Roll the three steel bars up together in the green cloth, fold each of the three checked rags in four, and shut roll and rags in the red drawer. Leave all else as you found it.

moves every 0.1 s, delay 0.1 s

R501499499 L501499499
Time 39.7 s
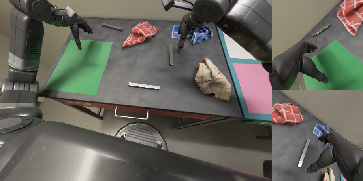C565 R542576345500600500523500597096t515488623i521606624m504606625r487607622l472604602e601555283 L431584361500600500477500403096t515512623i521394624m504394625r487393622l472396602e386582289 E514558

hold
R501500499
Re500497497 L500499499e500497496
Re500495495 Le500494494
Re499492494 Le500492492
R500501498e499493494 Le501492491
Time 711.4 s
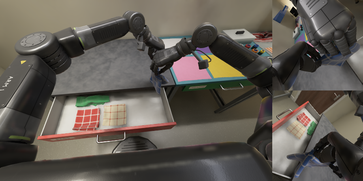C557 R525591336493598516401495490000t514542623i521555625m504554624r487550621l472552609e614562292 L523590361503599513401505490001t516458622i521442625m504442625r488447622l472444609e432545312 E495556

R515501468 L515501467e501495500
R513502468498500499500 L513502468498500500500
R511503468497500499500 L511503468498501500500
R510509467 L510508467
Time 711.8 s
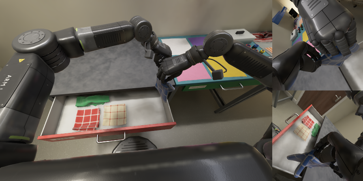C557 R532592324493599513401495490000t514542623i521555625m504554624r487550621l472552609e621560282 L529591349504599511401505489001t516458622i521442625m504442625r488447622l472444609e431543312 E495556

R509514466 L509513466498500499500
R508520467499500500500 L507520466
R506524469 L506524469e500503500
R504526478 L504526478
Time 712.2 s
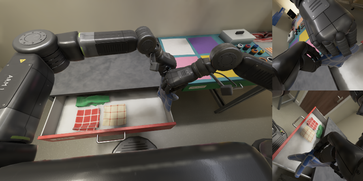C557 R536597312494599511401495490000t514542623i521555625m504554624r487550621l472552609e627558272 L533596337504600508401505489001t516458622i521442625m504442625r488447622l472444609e431544312 E495556

R502527487 L502527487
R500528494 L500529495499500500500
R499530498 L499531498
R499533500 L499532500
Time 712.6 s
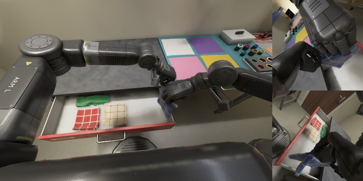C556 R537607306494599510401495490000t514542623i521555625m504554624r487550621l472552609e629558267 L534607331504600508401505489001t516458622i521442625m504442625r488447622l472444609e432548313 E495556

R499534500 L499534500
R499534499 L499534499e505518499
R499531499 L499531499
R499525499500500500500 L499525499
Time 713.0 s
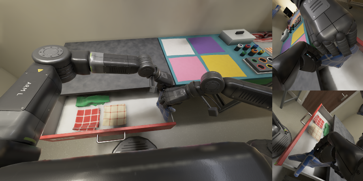C557 R537620306494599510401495490000t514542623i521555625m504554624r487550621l472552609e628562267 L534620331504600507401505489001t516458622i521442625m504442625r488447622l472444609e433556312 E495556

R499519499 L499519499
R499511499 L499510499
hold
hold
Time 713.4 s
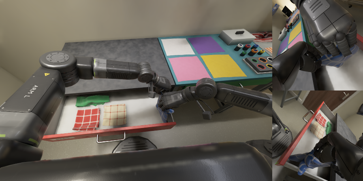C557 R537628306494599510401495490000t514542623i521555625m504554624r487550621l472552609e627565267 L534628331504600507401505489001t516458622i521442625m504442625r488447622l472444609e434560312 E495556

hold
hold
hold
L499499500
R498499499 L498499501
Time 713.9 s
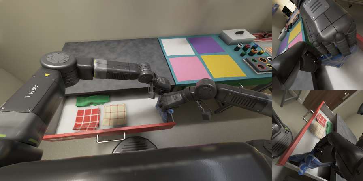C557 R537629306494599510401495490000t514542623i521555625m504554624r487550621l472552609e628565267 L534628331504600507401505489001t516458622i521442625m504442625r488447622l472444609e434560312 E495556

hold
hold
hold
hold
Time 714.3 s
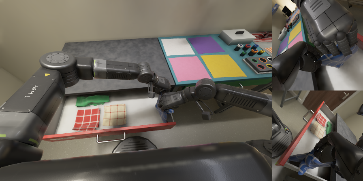C557 R537629306494599510401495490000t514542623i521555625m504554624r487550621l472552609e627565267 L534628331504600507401505489001t516458622i521442625m504442625r488447622l472444609e434560312 E495556

hold
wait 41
R496498500 L496499500
R492498500 L492498500
R487498501 L487498501
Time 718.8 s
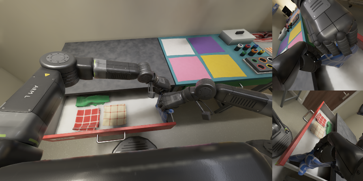C557 R536629306494599510401495490000t514542623i521555625m504554624r487550621l472552609e627565268 L534628331504600507401505489001t516458622i521442625m504442625r488447622l472444609e434560312 E495556

R483498501 L484497501
R482498501 L482498501
R482497501 L483497501
R486498501 L486498501
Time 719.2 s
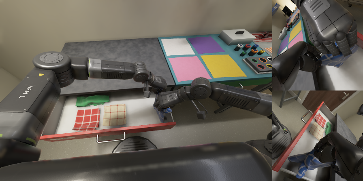C557 R531628306494599510401495490000t514542623i521555625m504554624r487550621l472552609e625569271 L528628332504600507401505489001t516458622i521442625m504442625r488447622l472444609e429560311 E495556

R490498500e496502508 L490498500
hold
hold
R499499499
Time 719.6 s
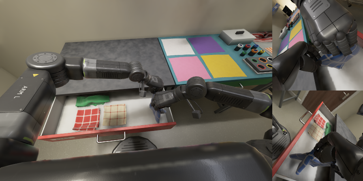C557 R527628307494599510401495490000t514542623i521555625m504554624r487550621l472552609e623570275 L524627332504600507401505489001t516458622i521442625m504442625r488447622l472444609e425559310 E495556

hold
hold
hold
hold
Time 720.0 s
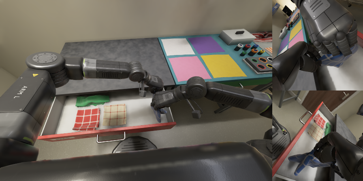C557 R527628307494599510401495490000t514542623i521555625m504554624r487550621l472552609e623570275 L524627332504600507401505489001t516458622i521442625m504442625r488447622l472444609e425559311 E495556

hold
hold
hold
hold
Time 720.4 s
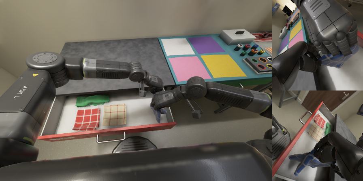C557 R527628307494599510401495490000t514542623i521555625m504554624r487550621l472552609e623570275 L524627332504600507401505489001t516458622i521442625m504442625r488447622l472444609e425559310 E495556

hold
hold
hold
hold
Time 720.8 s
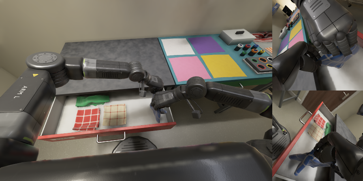C557 R527628307494599510401495490000t514542623i521555625m504554624r487550621l472552609e623570275 L525627332504600507401505489001t516458622i521442625m504442625r488447622l472444609e425559310 E495556

hold
hold
hold
hold
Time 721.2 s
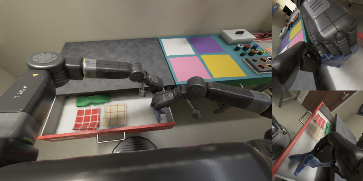C557 R527628307494599510401495490000t514542623i521555625m504554624r487550621l472552609e623570275 L525627332504600507401505489001t516458622i521442625m504442625r488447622l472444609e425559310 E495556

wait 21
R499504499500500499500 L499504499500500499500
R500509499 L499509499e502503500
R500515499500500498500 L499516500500500498500
R499517500500500497500 L499517500501500497500
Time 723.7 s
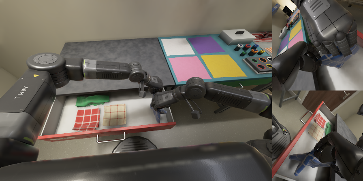C557 R527629307494599510401495490000t514542623i521555625m504554624r487550621l472552609e623571275 L524629332505600507401506489001t516458622i521442625m504442625r488447622l472444609e425560310 E495556

R496517499500500496500 L497517499501500496500
R493515499501500496500 L493515498501500496500
R487512498501500495500 L487512498501500495500
R481511497501500495500 L481511497501500495500
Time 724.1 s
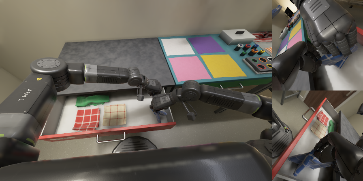C557 R527636307498599510400499490000t514542623i521555625m504554624r487550621l472552609e620575277 L524635332509599508401510489001t516458622i521442625m504442625r488447622l472444609e424565309 E495556

R477509497501500495500 L478509497501500495500
R478509497501500495500 L478510498500500495500
R479508497500500495500 L479509498500500495500
R480509497500500496500 L479509497500500495500
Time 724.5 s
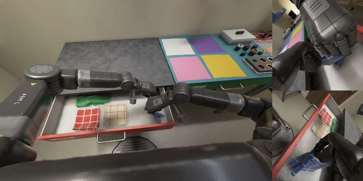C557 R520640306505599511401506490000t514542623i521555625m504554624r487550621l472552609e614581282 L517639331515598509402516489001t516458622i521442625m504442625r488447622l472444609e416569306 E495556

R480509497500500496500 L480509497501500496500
R480509497501500496500 L480509497500500496500
R481510497501500496500 L481510497500500496500
R481511497501500496500 L481511498500500496500
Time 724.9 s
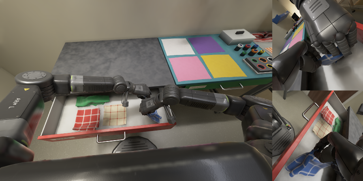C557 R513644305510599511401511490000t514542623i521555625m504554624r487550621l472552609e606588287 L510643330521597509403522490001t516458622i521442625m504442625r488447622l472444609e409572302 E495556

R482512497501500496500 L482512498501500496500
R482511497501500496500 L482512498501500496500
R483512498500500496500 L482512498501500496500
R483512497500500497500 L482513498500500497500
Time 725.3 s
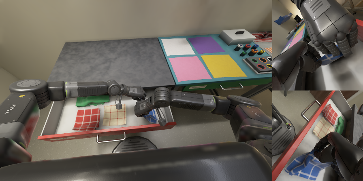C557 R507648305515598512402517490000t514542623i521555625m504554624r487550621l472552609e599593291 L504648330526596510404527490001t516458622i521442625m504442625r488447622l472444609e403578296 E495556

R483513498500500497500 L483513498500500497500
R483513497501500497500 L484513498500500497500
R484513497501500497500 L484513498500500497500
R484513497501499498500 L485513497500500497500
